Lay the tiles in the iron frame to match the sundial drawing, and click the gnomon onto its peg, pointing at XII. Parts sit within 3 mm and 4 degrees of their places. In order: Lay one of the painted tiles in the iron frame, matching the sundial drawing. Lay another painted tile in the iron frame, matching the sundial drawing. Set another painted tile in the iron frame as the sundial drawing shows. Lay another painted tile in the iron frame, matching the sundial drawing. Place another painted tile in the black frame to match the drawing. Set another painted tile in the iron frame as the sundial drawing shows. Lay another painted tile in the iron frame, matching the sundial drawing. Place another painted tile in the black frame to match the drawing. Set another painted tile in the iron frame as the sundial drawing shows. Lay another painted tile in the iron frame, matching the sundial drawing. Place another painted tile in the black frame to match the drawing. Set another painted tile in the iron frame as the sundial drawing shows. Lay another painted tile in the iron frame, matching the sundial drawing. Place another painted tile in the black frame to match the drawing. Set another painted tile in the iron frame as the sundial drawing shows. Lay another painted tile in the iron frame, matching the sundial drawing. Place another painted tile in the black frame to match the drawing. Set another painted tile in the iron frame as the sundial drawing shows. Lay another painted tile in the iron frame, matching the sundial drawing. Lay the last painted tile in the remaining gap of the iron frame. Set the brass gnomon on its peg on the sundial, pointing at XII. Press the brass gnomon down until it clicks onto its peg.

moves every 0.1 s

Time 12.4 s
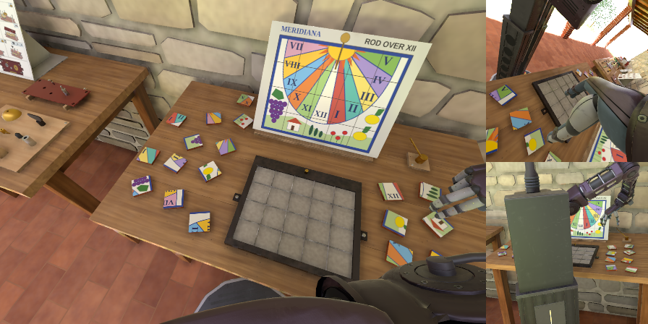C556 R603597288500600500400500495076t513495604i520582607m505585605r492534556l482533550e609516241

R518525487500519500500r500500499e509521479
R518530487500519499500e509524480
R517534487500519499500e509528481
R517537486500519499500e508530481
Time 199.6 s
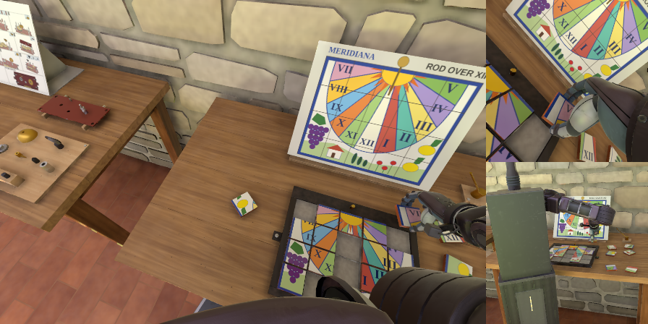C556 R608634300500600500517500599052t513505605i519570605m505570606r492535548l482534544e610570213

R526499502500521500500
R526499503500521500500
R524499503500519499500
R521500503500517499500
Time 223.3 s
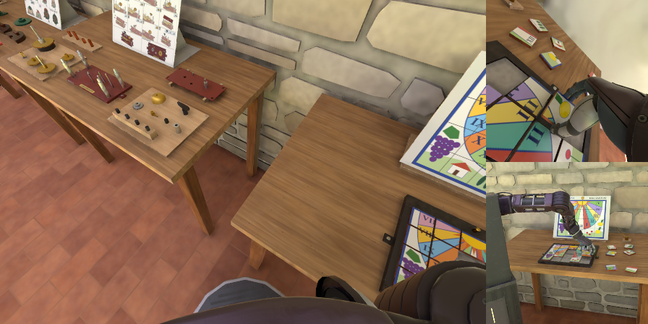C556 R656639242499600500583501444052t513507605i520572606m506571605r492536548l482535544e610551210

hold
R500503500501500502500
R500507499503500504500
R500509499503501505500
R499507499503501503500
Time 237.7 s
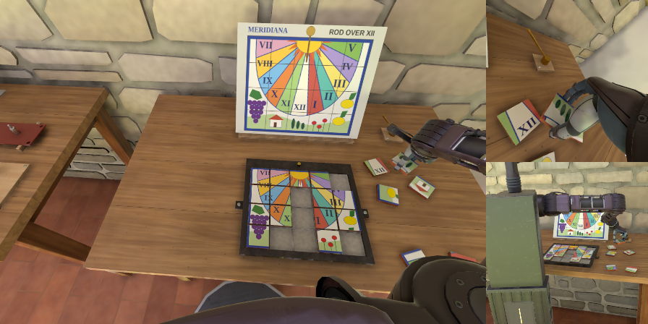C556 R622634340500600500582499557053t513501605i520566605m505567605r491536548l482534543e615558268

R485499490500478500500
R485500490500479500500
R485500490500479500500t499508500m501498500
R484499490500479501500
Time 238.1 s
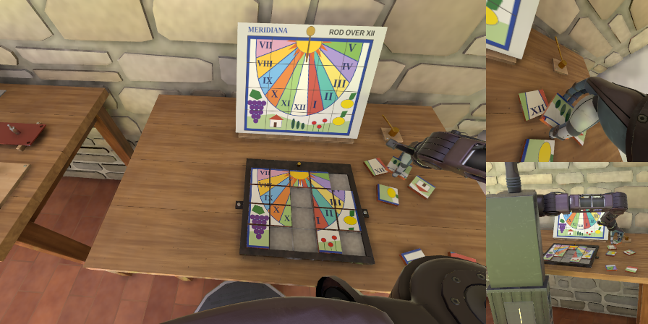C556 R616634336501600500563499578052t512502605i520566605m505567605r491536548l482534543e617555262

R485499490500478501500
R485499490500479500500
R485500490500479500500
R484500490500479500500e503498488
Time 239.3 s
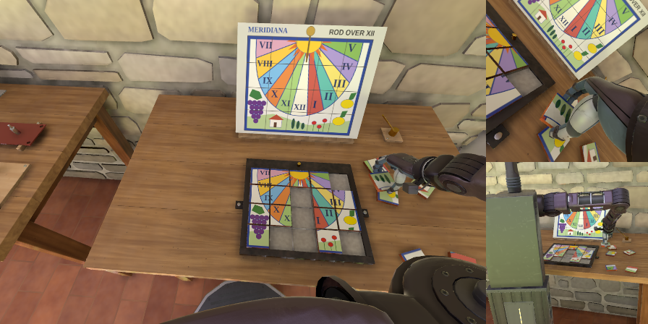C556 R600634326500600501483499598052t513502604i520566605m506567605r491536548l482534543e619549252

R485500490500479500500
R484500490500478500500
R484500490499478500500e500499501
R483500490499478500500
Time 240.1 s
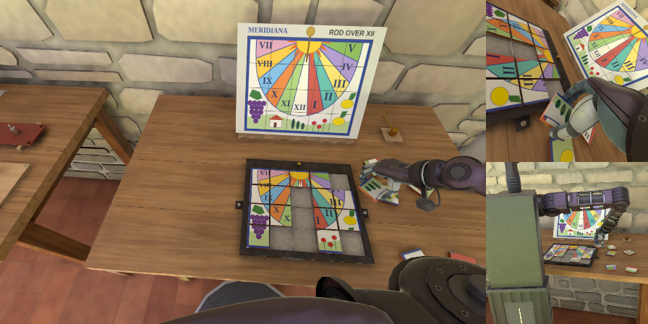C556 R591634320500600500442500582052t513502604i520566605m506567605r491536548l482534543e619548252

R498500500
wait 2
R493499496500492500500
R488500492500484500500
R485499491500479500500t500508501i500496500m499497499
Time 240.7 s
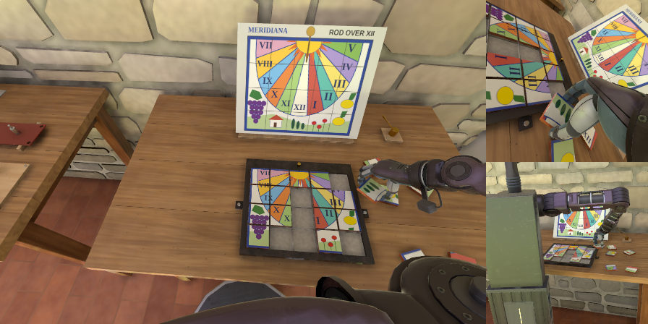C556 R590634319500600500435500576052t513502604i520566605m506567605r491536548l482534543e619549252

R484499491500478500500
R484499491500478500500
R484500490500478501500
R484500490500479501500
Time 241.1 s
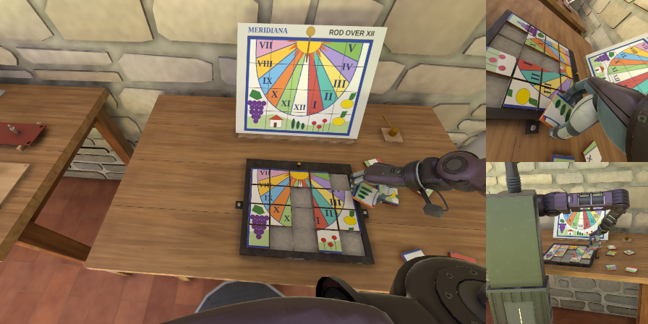C556 R584634315500600500416500554052t513502605i520567605m505567605r491536548l482534543e619551253

R484499490500479500500
R484499491500479500500
R484499491500478500500
R485500491499478500500
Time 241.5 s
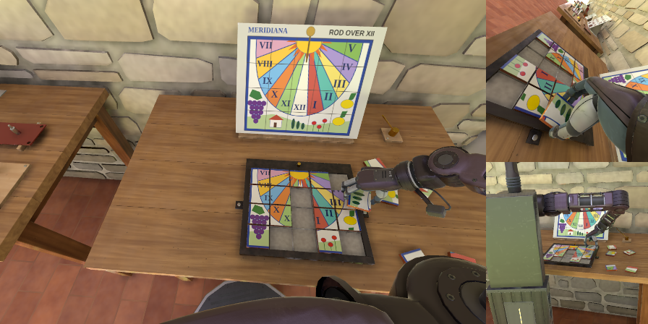C556 R578634312499600500404499529052t513502605i520567605m505567605r491536548l482534543e618552256

R485500491499478500500
R485500490500479500500
R484499490500479500500
R484499490500479500500
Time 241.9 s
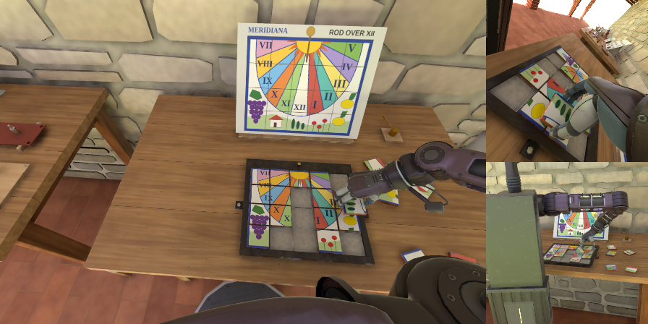C556 R573634308499600500400499500052t513502605i520567605m505567605r491536548l482534543e618554260

R484499491500479500500
R485500491500479500500
R485500490500479500500
R485500490500479500500
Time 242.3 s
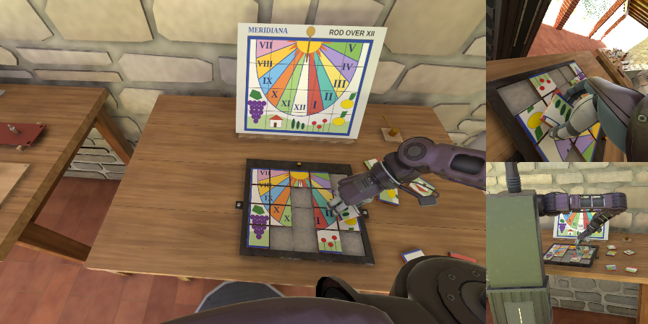C556 R567634304499600500404499473052t513502605i520567605m505567605r491536548l482534543e617556264

R484499490500478500500
R484499491500478499500t499508500
R484499491499478499500
R485500490499479500500
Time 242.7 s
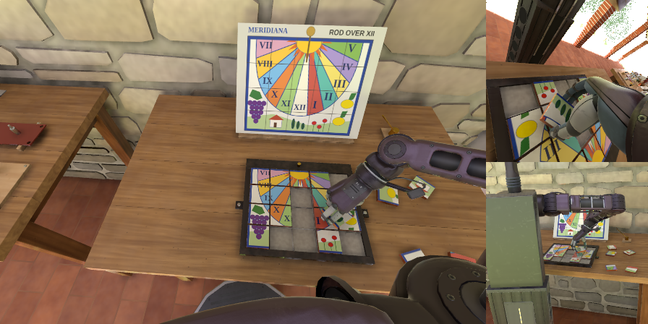C556 R562634301500600500416500446052t512502605i520567605m505567605r491536548l482534543e615559270

R485500490500479500500
R484500490500479500500
R484499490500479500500
R484499490500478500500
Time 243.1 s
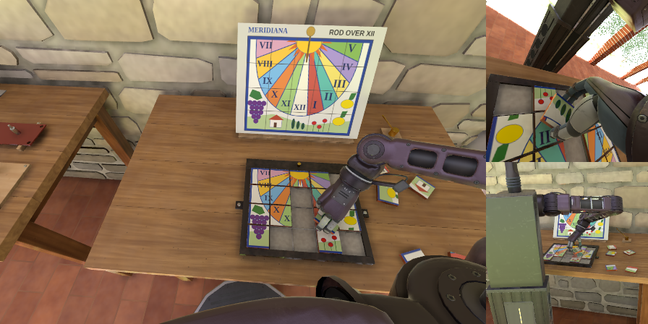C556 R556634297500600500434500425052t512502605i520567605m505567605r491536548l482534543e612562276

R485499490500478500500
R485500490500478500500e489505520
R485500490500479500500
R484500491500479500500t501508500
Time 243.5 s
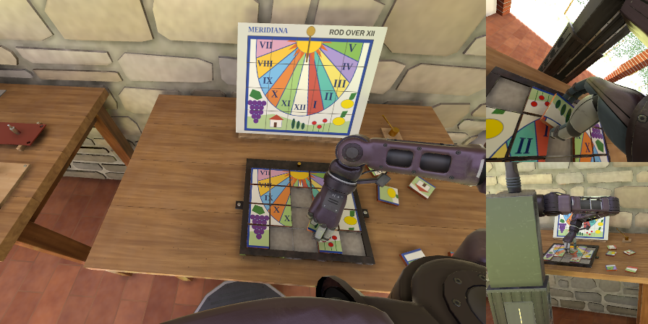C556 R551634293500600500458500409052t512502605i520567605m505567605r491536548l482534543e608564283

R484501490499479500500e485503523
R485503491499481500500e482498526
R488506492500483500500e484498522
R491509493500487500500e486501517
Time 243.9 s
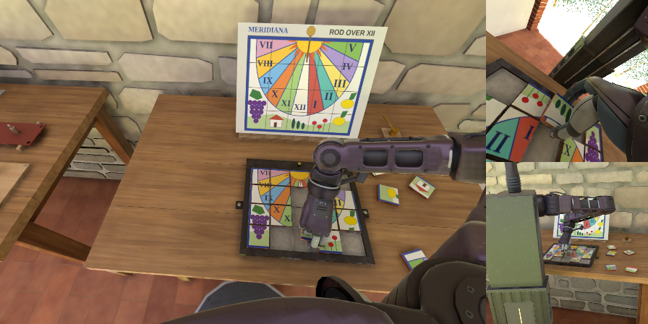C556 R546635290500600499480499402052t512502604i520567605m505567605r491536548l482534543e602565292

R493510494500490500500e489502513
R496508497e491499510
R497505499500497500500e494498507
R498503499
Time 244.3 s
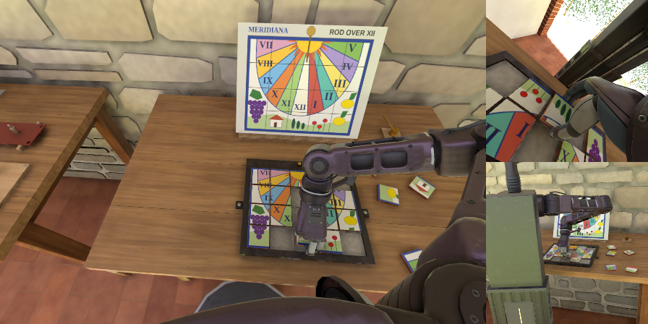C556 R544638289500600499492499400052t512502604i520567605m505567605r491536548l482534543e599565296

hold
hold
hold
hold
Rt502508501i499495499
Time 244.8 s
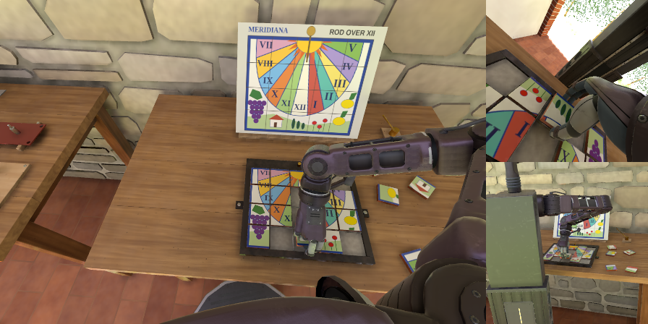C556 R544639289500600499492499400052t512502604i520567605m505567605r491536548l482534543e598565297

hold
R499500500
hold
hold
Rt499508501i500495500
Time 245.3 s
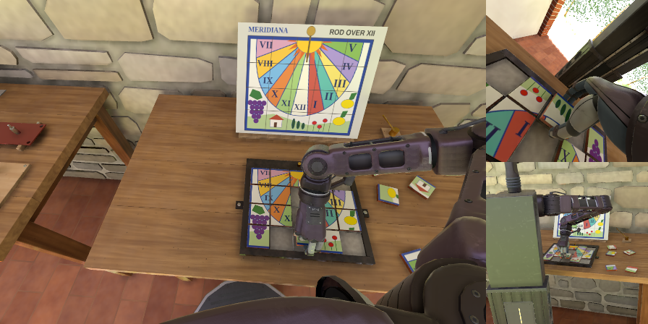C556 R544639289500600499492499400052t513502605i519566605m505567605r491536548l482534543e598565297

hold
hold
R499500499501500500500
R499502497502499499500e499497502
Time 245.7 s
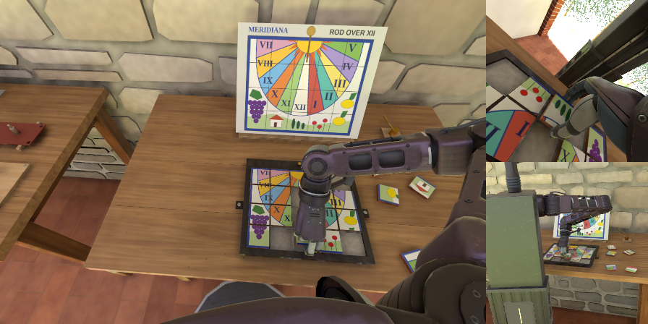C556 R544639289500600499492499400052t512502605i520566605m505567605r491536548l482534543e598565297

R499505496e498497503
R499507496502499500500e497498503
R499508497
R499508497501499500500
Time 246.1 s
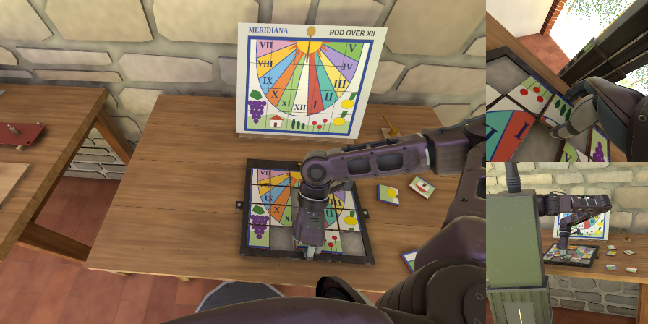C556 R544641288500600502493502400052t512502605i520566605m505567605r491536548l482534543e597565298

R499506498
R499504499
R499501499
R499500498
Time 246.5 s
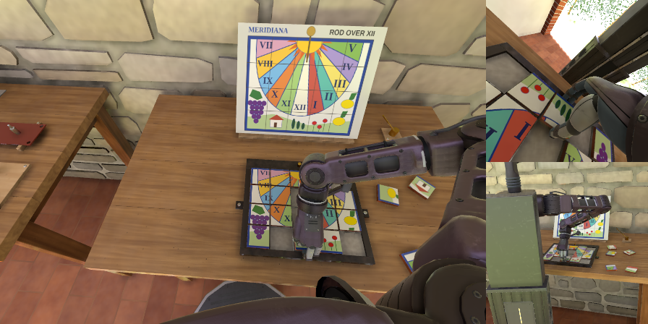C556 R544644287500600502494502400052t512502605i520566605m505567605r491536548l482534543e597566298

hold
hold
hold
R499500499t501506500i500496500m501498500
Rt500502500i500499500m500499500
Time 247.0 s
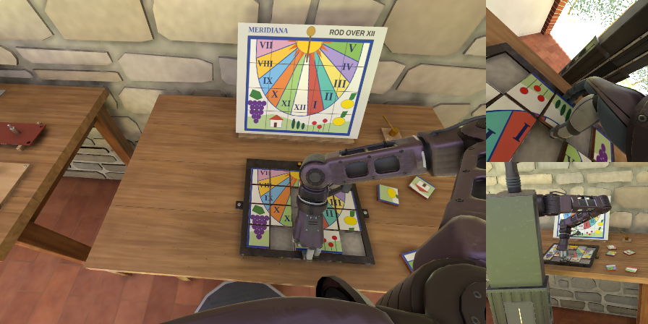C556 R544644287500600502494502400052t512502605i520566605m505567605r491536548l482534543e597566298

R499499499t500499500i500501500m500501500
Rt500497501i500503500m499503500
hold
Ri500503500m500503500
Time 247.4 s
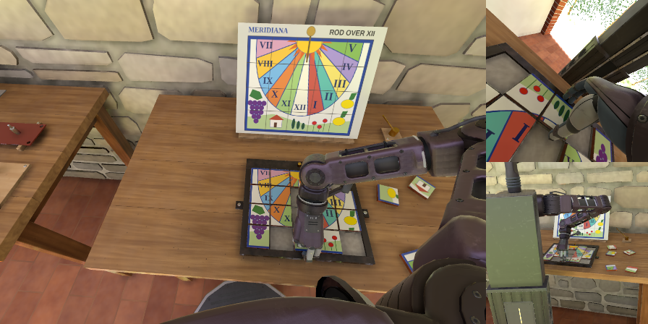C556 R544643287500600502494502400058t512498606i520569605m505569605r491536548l482534543e597566298

Rt500501499i500508500m500508500r500500501l500500502
R499495500t500503499i500508500r500499505l500499503
R499491499t500503499l501498503
R499489499r500499503l501499504
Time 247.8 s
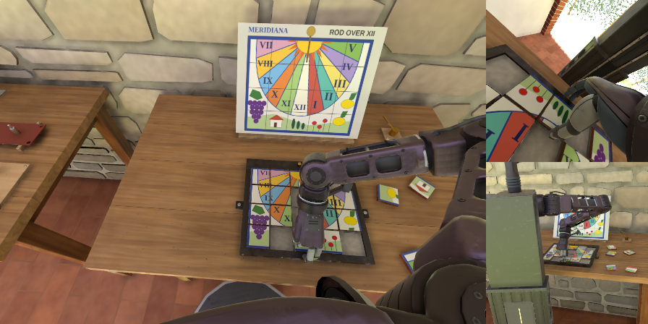C556 R544642287500600502494502400063t512501605i520577606m505577605r491535552l482533546e597565298

R499491500m501501500r500500502
R499495500r500500502
Rl500500502
Rr500500502
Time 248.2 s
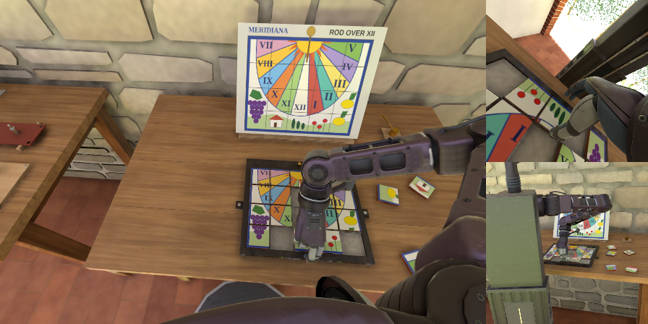C556 R544640287500600502494502400063t512502605i520577606m506577605r491534554l482533549e598564297

hold
hold
R503496499500502500500t500494500i500506500m500506500r500499501
R509492498500505500500
R517489497500510500500
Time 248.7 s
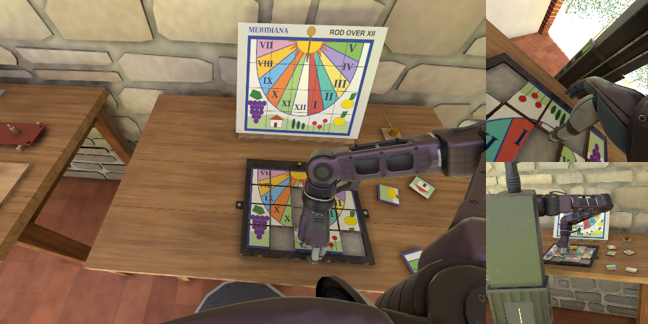C556 R546638286500600502490502401073t512497605i520583606m506582605r491534556l482533550e600563295

R525488495499514500500
R531489494499517500500
R535492493499519500500
R537496493499520500500
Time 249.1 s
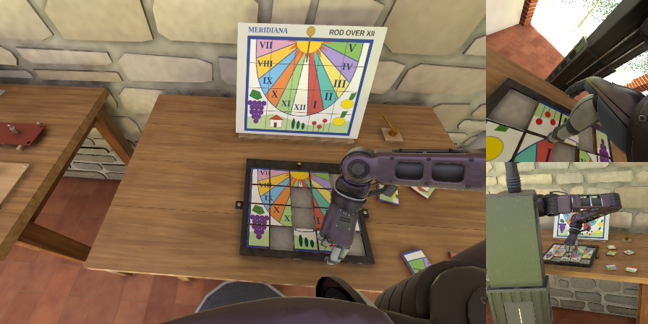C556 R556634285500600501471501404075t512496605i520583605m506583605r491533556l482533550e610559280

R538498493499521500500
R537499493499521500500
R537500493500521499500
R537500493500521499500
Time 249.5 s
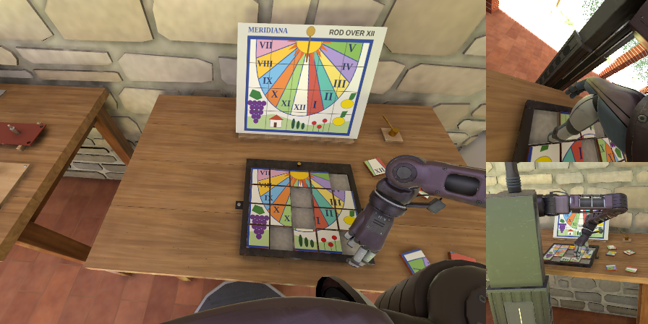C556 R573634282500600500443500418075t512496605i520583605m506583605r491533556l482533550e617556261

R537500493500520499500
R537500494500520500500
R537500494500520500500
R538500494500521499500
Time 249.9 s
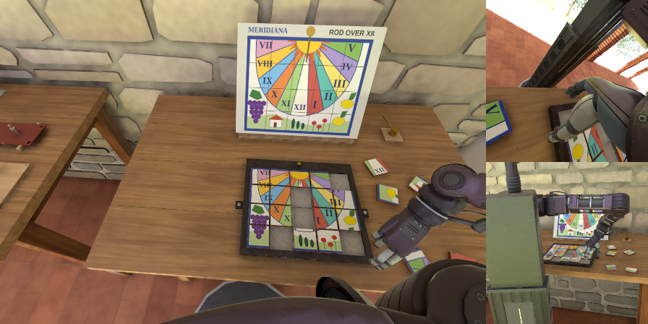C556 R585634280499600500425500434075t512496605i520583605m506583605r491533556l482533550e619554246

R538500494500521499500
R537500494500521499500e498485486
R537501494500520500500e499486490
R535504494500519499500e499492492
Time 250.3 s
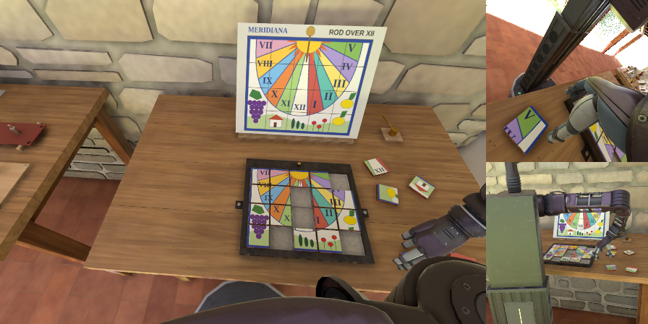C556 R602634277500600500408500460075t512496605i520583605m506583605r491533556l482533550e619549239

R530507495500516499500
R522509496500513499500
R515509498500509500500
R509508499500505500500
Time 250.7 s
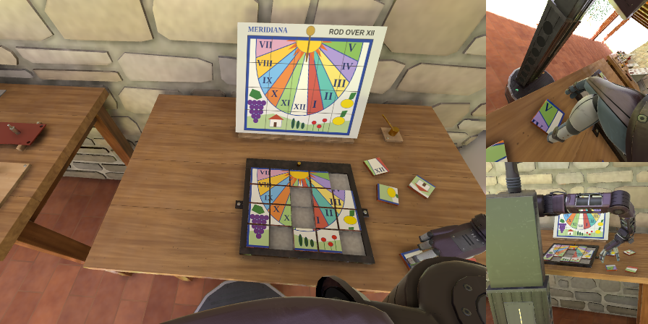C556 R610637275500600500403500475075t512496605i520583605m506583605r491533556l482533550e618549237

R504506500500503500500
R501503500
hold
hold
hold
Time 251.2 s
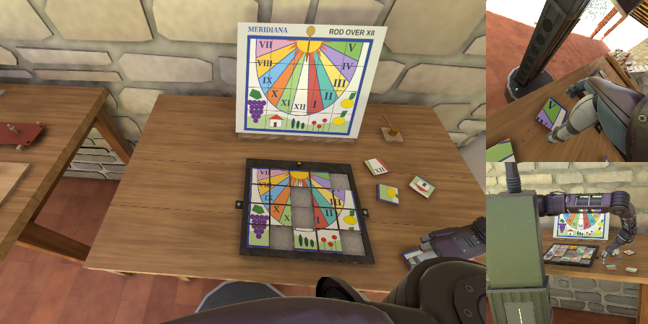C556 R611639275500600500403500477075t512496605i520583605m506583605r491533556l482533550e618550238

hold
hold
R498500501
hold
hold
R499499501
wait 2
R499508500t500504500i500496500m500495500
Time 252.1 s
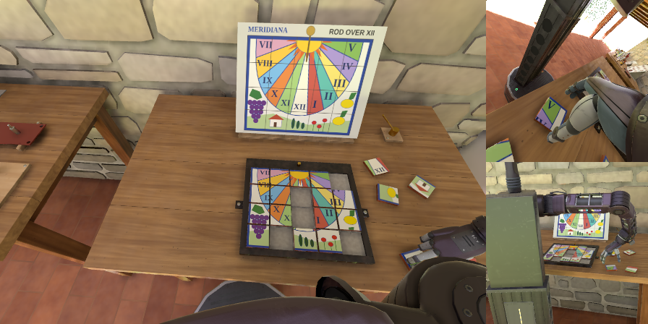C556 R611639275500600500403500477075t512496605i520583605m506583605r491533556l482533550e619550238

R499517500
R499520501499500501500t500504500i500496500m500495500
R499517501t500503500i500496500m500495500
R499512501t500504500i500496500m500495500
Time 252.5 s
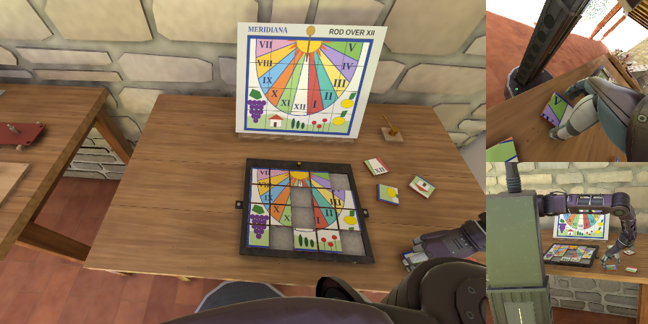C556 R611646275499600499403498477064t512501605i520577606m506577605r491533556l482533550e619552243

R498507500i500496500m500495500
R499503500t500503500i500496500m500495500
Rt500503500i500496500m500495500
R499501500t500503500i500496500m500495500
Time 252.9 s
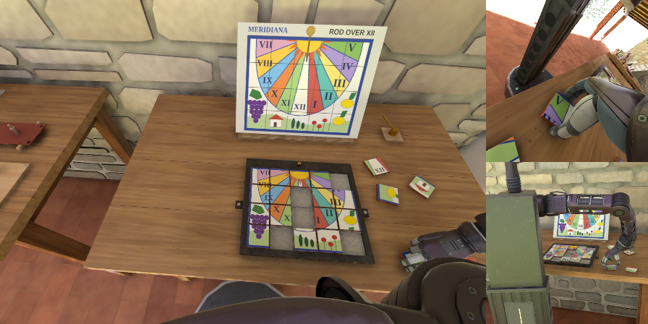C556 R611647275499600499403499477055t513504605i520573606m506571605r491533556l482533550e619553244

Rt500503500i500496500m500498500
Rt500499500i500496500m500501500
Ri500496500m500501500
Rt500503500i500499500m500498500r500500499
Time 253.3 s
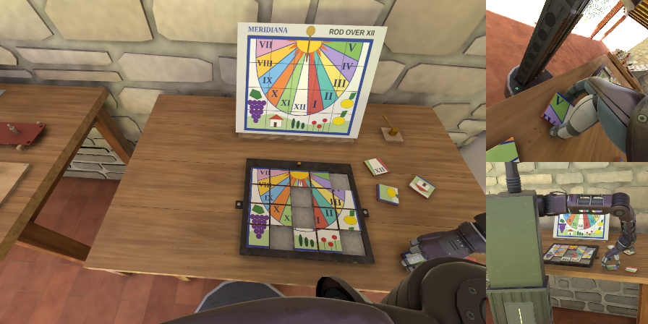C556 R611648275499600499403499477055t512503605i520570606m506571605r491533556l482533550e619553244

Rt500510500i500498500m500495500r500500498l500500499
Rt501515499i500496499m500493499r500500497l501500498
Rt501513500
Rt501513500i499494500m499493499r500500497l501500498
Rl501500498
Rr500500498
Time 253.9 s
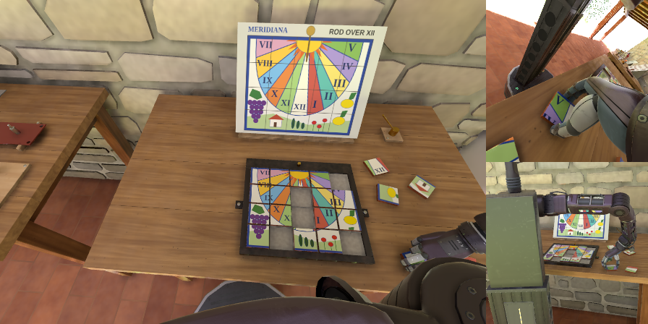C556 R611648275499600499403499477052t513506605i520570605m505570605r492533552l483533547e619553244

R499494500t500511499r500500498l500500498
R499486500t500510499i500495499m500494499r500500498l500500498
R497477503500501499500r500500498
R494472508500504499500t500509500i500496500m500495499r500501498l500501498
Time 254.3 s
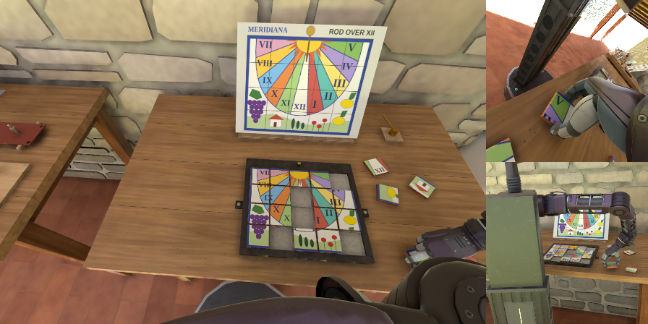C556 R610642276499600499403499477052t513505604i520570605m505569605r492533550l482533545e619552241

R489472516500507499500
R483476526500512500500m500496499
R477484535500516500500t500509500r500501499l500501499
R473492542500519500500i500497500
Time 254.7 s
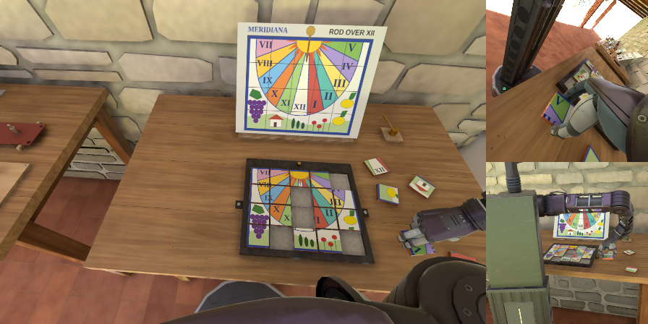C556 R604634286500600499400500494052t512505605i520570606m505570605r492534548l482534543e619549239

R470498546500521500500
R469500547501521500500r500501500
R469500548501522500500
R469499547501522500500l500500501
